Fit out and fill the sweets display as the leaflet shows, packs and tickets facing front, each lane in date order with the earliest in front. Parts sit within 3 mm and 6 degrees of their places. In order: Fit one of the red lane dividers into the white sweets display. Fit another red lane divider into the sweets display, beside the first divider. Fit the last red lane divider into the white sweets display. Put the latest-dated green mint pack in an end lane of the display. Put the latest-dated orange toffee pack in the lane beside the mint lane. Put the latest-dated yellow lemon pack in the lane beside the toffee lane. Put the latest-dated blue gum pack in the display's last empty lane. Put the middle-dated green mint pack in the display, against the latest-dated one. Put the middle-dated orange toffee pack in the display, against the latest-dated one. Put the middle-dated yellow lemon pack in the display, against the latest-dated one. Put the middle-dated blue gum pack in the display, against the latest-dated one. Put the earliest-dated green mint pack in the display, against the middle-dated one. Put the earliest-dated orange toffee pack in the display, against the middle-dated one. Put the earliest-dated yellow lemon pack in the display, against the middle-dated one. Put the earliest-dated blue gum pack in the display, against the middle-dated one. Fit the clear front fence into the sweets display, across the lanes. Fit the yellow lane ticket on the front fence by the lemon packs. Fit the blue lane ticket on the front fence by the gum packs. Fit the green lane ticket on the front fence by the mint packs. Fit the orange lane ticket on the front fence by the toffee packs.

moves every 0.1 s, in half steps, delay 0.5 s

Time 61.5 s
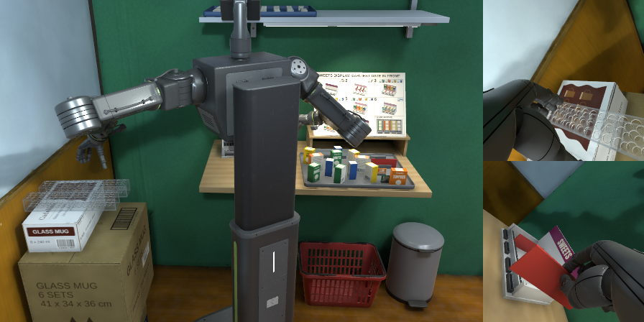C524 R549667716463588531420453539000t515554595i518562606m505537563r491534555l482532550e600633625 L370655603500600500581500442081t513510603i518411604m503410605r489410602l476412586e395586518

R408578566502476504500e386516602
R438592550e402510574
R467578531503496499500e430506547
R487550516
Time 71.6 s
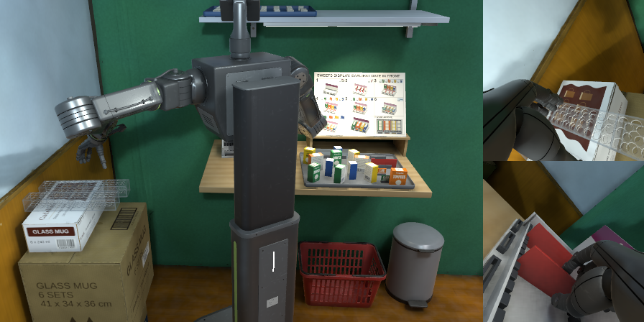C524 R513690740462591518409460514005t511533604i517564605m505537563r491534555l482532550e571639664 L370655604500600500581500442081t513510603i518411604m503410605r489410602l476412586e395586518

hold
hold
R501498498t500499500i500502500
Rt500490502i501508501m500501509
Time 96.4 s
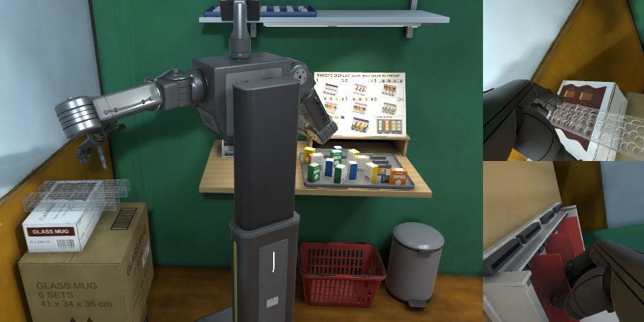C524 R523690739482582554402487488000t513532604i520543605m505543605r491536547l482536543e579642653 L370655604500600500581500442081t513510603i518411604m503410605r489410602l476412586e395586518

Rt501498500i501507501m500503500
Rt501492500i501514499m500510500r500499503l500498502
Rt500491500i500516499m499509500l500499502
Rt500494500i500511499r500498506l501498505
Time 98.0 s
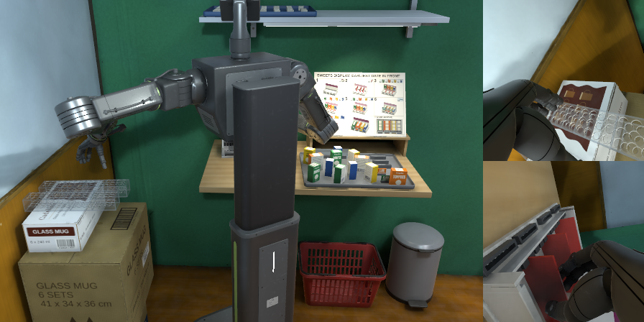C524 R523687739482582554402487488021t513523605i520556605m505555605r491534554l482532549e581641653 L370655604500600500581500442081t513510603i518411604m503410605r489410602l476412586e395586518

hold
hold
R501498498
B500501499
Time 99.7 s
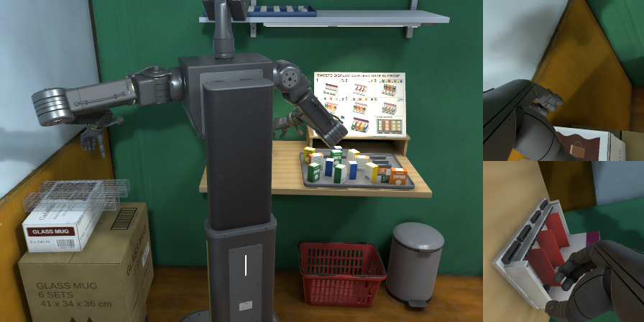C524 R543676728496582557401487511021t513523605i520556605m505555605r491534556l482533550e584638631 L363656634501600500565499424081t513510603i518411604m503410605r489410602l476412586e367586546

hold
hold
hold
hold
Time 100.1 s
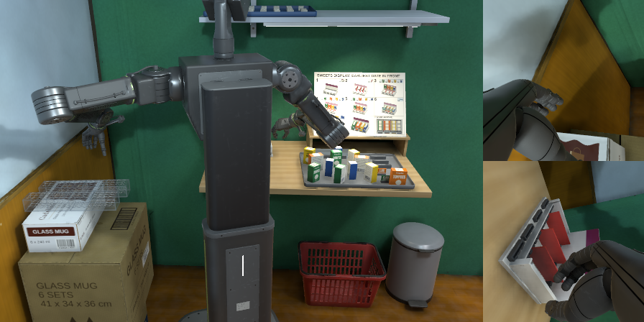C524 R544676728496582557402487512021t513523605i520556605m505555605r491534556l482533550e584638631 L364655634500600500565500424081t513510603i518411604m503410605r489410602l476412586e367586546

hold
hold
hold
Rt499496501i499505502m500496497
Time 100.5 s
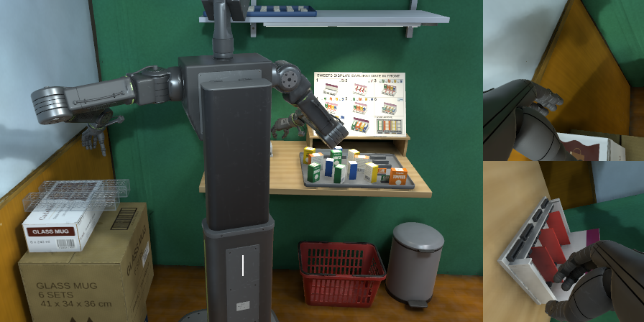C524 R544676728496582557402487512021t513523605i520556605m505555605r491534556l482533550e584638631 L363655634500600500565500424081t513510603i518411604m503410605r489410602l476412586e367586546

Rt499486501i497517502m499486487
Rt500475500i495526500m499483473
Rt501472498i496527497m500485466
Rt501479497i495518496m501496473
Rm501499486
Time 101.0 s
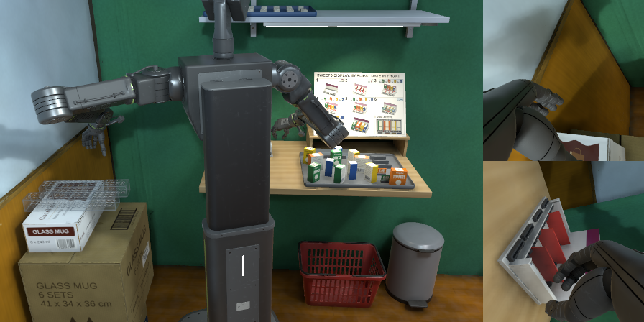C524 R544676728496582557402487512022t513522605i520557605m505555605r491534556l482533550e584638631 L364655634500600500565500424081t513510603i518411604m503410605r489410602l476412586e367586546

Rm501499495
Rm500499496
hold
hold
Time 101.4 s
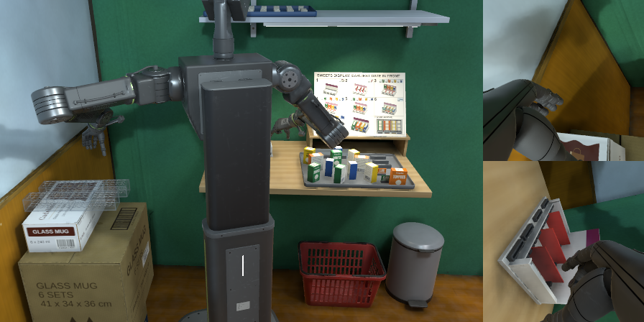C524 R544676728496582557402487512055t513494605i515587605m505536570r491534556l482533550e584638631 L364655634500600500565500424081t513510603i518411604m503410605r489410602l476412586e367586546

hold
hold
hold
hold
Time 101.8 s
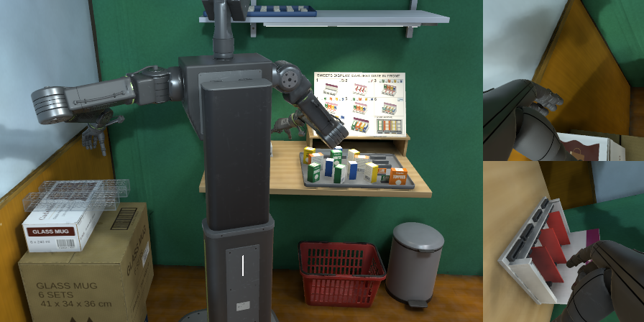C524 R544676728496582557402487512061t513490603i513589603m505536563r491534556l482533550e584638631 L364655634500600500565500424081t513510603i518411604m503410605r489410602l476412586e367586546

hold
R517492475501518498500t500505501i500495502
R533486450502538497500t500510501i500488502
R554484416503564495500i500489502e515512373
R571486391504584493500t500507500e470538336
R584488378506600492500t500506500i500496500e412562319
R596490374504608491500e361568326
R603494371501612488500t500509501i500492501m500500499r500500498l500500499e347554347
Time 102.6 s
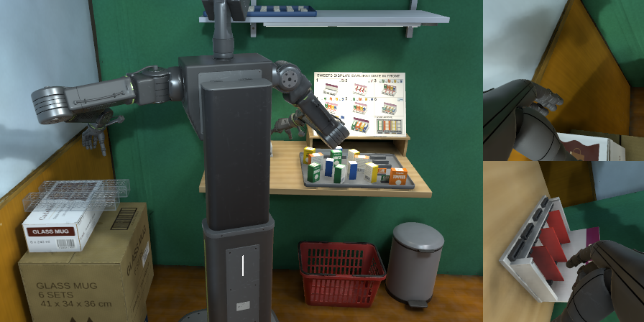C524 R545676726499582557402488516057t513492604i513587604m505536562r491534556l482533550e584638629 L364656635500600500565500424081t513510603i518411604m503410605r489410602l476412586e367586546

R603496367496612488500t500501500i499500500m500501500r501500500l500499500e362528372
R602498369494612487500t500505500i500496500m500500499r500500499l500500499e392508399
R601498370493612488500t500498500i500502499m500500501r500500501l501500500e421496423
R602498373493612488500t500503500i501499500m500499500e452492446
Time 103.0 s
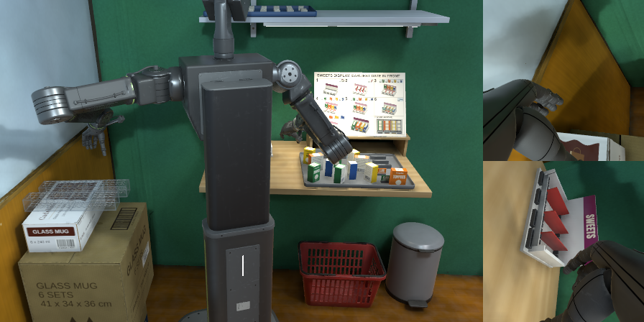C524 R559674707531581551423490563041t513503604i513576606m505536562r491534556l482533550e577645599 L364655634500600500565500424081t513510603i518411604m503410605r489410602l476412586e367586546

R603498374493612488500t500497500i500502500m500500501e476492464
R602498376492610490500e471502486
R598500382493606493500e458514506
R579516404492586494500
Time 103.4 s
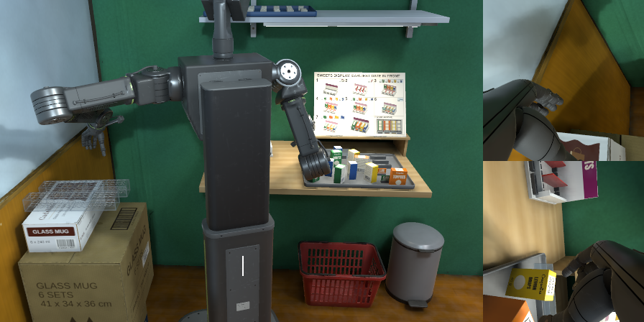C524 R576673685558579520473495596035t513507604i513572606m505537562r492534555l482533550e558648581 L363655634500600500565500424081t513510603i518411604m503410605r489410602l476412586e367586546

R554530430493562496500
R529530460495536497500
R515520481
hold
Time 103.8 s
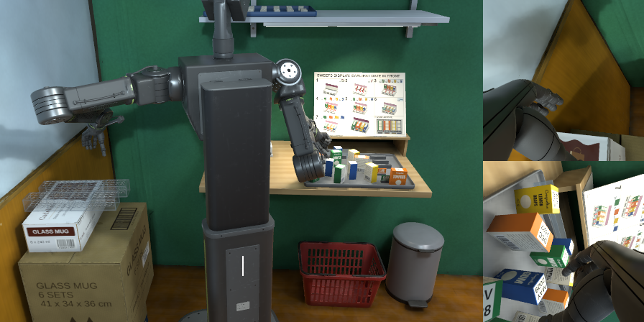C524 R592673663561576480533498594038t513505605i513574606m505537563r492534556l483533550e553647576 L364655634500600500565500424081t513510603i518411604m503410605r489410602l476412586e367586546

hold
hold
hold
hold
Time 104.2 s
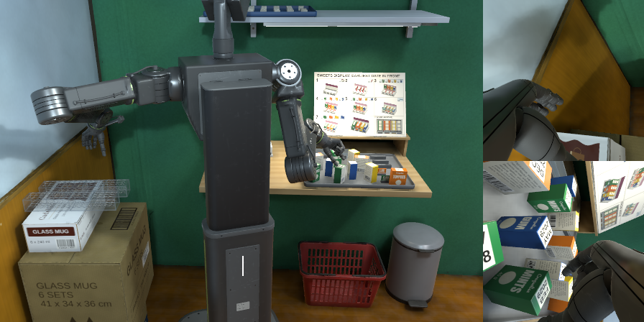C524 R599677654555575462557499582038t513505604i513574606m505537563r492534556l483533550e548649578 L363655634500600500565500424081t513510603i518411604m503410605r489410602l476412586e367586546

hold
R502502501
hold
R503502502
hold
R502502501
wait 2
R500522500
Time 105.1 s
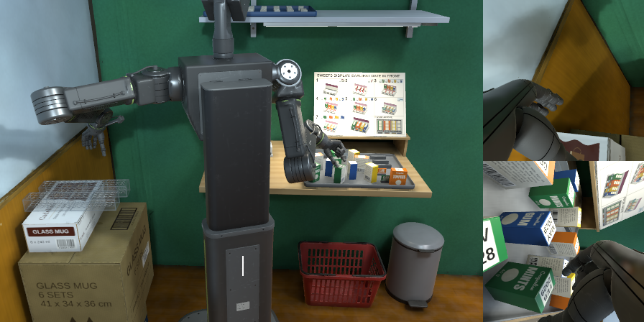C524 R599677654555574462558500582038t513505604i513574606m505537563r492534556l483533550e548649578 L363655634500600500565500424081t513510603i518411604m503410605r489410602l476412586e367586546

R499538502499498502500
R499538502
hold
hold
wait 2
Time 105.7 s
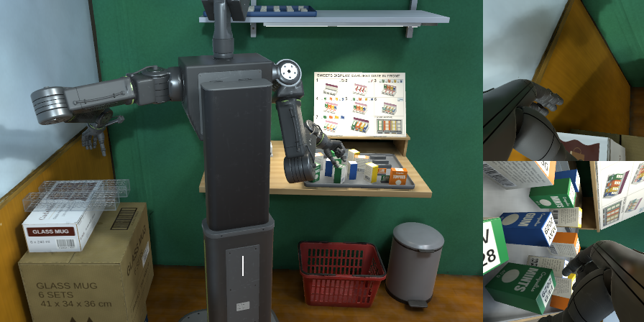C524 R599678654555574462558500582038t513505604i513574606m505537563r492534556l483533550e548649578 L363655634500600500565500424081t513510603i518411604m503410605r489410602l476412586e367586546

Rt500503500i500499500
Rt500509500i500493500
Rt500502500i500497500
Rt500505500i500496500m500500499r500500499
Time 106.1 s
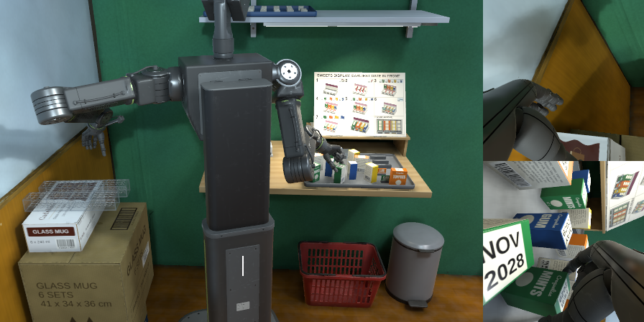C524 R599683654555574462557500582038t513505604i513574606m505537563r492534556l483533550e547650578 L363655634500600500565500424081t513510603i518411604m503410605r489410602l476412586e367586546

Rt500501500r500501500
Rt500504500i500496500r500501500
Rt500504500i500496500r500500501
Rt500501500i500498500m500500501
Rt500504499i500495499m501500500r500500499
Rt500510499i501490499m500500498r500500497l500500498
Rt500514498i501487498
Rm500500497l500500498
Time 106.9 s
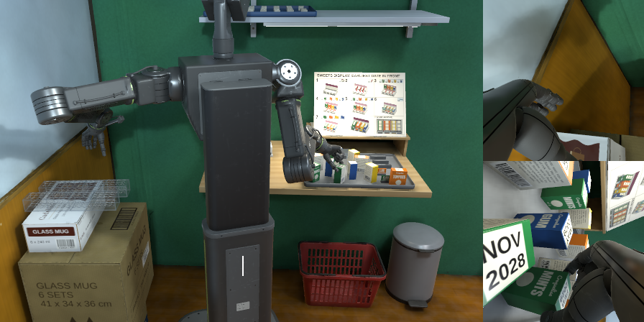C524 R599683654555574462557500582028t513512605i513567606m505537562r492534555l483533550e547650578 L363655634500600500565500424081t513510603i518411604m503410605r489410602l476412586e367586546

Rt501515498i501486498m500500497r500500498l500500498
Rr500500498
Rm500500497r500500498l501500498
Ri502485497r500500498l501501498
hold
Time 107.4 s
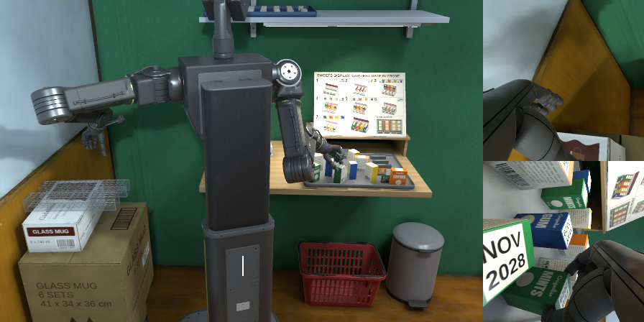C524 R599683654555574462557500582025t513514604i513565605m505537560r492534553l482533548e547650578 L363655634500600500565500424081t513510603i518411604m503410605r489410602l476412586e367586546

Rt501513498i501486498m500500498r500500498l500500498
R503498499
R503482499
R503460499m500501498r500501498l500501499
R500430500
